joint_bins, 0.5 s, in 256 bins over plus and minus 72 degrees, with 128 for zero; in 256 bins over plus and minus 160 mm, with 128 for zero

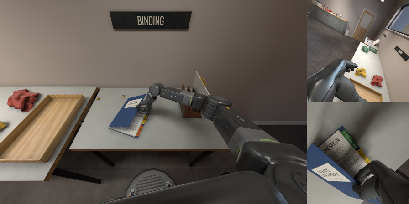R joints 64 22 -79 72 -91 62 -30, 522 24 901, 17 90 -41, -26 -36 -90, 0, tips 16 39 124, 25 50 125, 7 51 124, -10 40 63, -21 38 54. L joints 52 130 -1 139 -97 100 -24, 237 468 1392, 84 28 -48, 34 -94 6, 96, tips 15 12 123, 21 -106 124, 4 -106 125, -13 -107 122, -28 -104 102. Torso joints 373. Base. Head -10 48. Camera 70 -13 1463, 66 -12 -74, -17 -98 0

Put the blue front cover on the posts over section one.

123 130 128 128 127 123 123 0 128 128 128 128 128 128 128 128 128 128 128 128 128 128 128 128 128 128 128 128 128 128 255 128 128 128 128 128 128 128 128 128 128 128 128 128 128 128 128 128 128 128 128 128
